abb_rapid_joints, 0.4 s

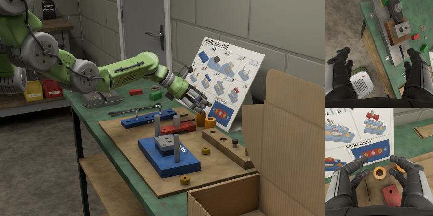R joints -28 21 21 48 121 66 -51, 715 -15 92, 74 -22 -63, -29 -96 0, 49, tips 18 -33 147, 18 33 147, -18 32 147, -18 -32 147. L joints 71 -12 20 121 151 135 -131, 287 522 166, 44 21 -87, 86 -38 34, 126, tips 18 74 147, 18 -74 147, -18 -74 147, -18 74 147. Torso joints 809. Base. Camera 14 -1324 616, 36 87 -34, 92 -40 -4
T_ROB_R: MoveAbsJ [-27.9,21.4,20.7,47.8,121.3,66.0,-50.6], vmax, fine, tool0;
T_ROB_R: g_MoveTo 49.3;
T_ROB_R: Set_thumb [18.4,-32.8,147.0];
T_ROB_R: Set_index [18.4,32.5,146.7];
T_ROB_R: Set_middle [-18.4,32.5,146.6];
T_ROB_R: Set_ring [-18.4,-32.2,146.5];
T_ROB_L: MoveAbsJ [71.0,-11.7,20.2,120.9,150.8,135.5,-131.4], vmax, fine, tool0;
T_ROB_L: g_MoveTo 126.1;
T_ROB_L: Set_thumb [18.4,74.0,146.6];
T_ROB_L: Set_index [18.4,-74.1,146.5];
T_ROB_L: Set_middle [-18.4,-74.1,146.5];
T_ROB_L: Set_ring [-18.4,74.1,146.5];
Set_torso [809.1];
Set_base [0.0,0.0,0.0];

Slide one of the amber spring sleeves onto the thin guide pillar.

T_ROB_R: MoveAbsJ [-27.7,23.3,17.2,45.0,120.6,61.9,-45.9], vmax, fine, tool0;
T_ROB_R: g_MoveTo 36.2;
T_ROB_R: Set_thumb [18.4,-24.8,147.1];
T_ROB_R: Set_index [18.4,26.8,146.8];
T_ROB_R: Set_middle [-18.4,26.8,146.7];
T_ROB_R: Set_ring [-18.4,-27.1,146.6];
Set_base [0.1,0.0,0.0];
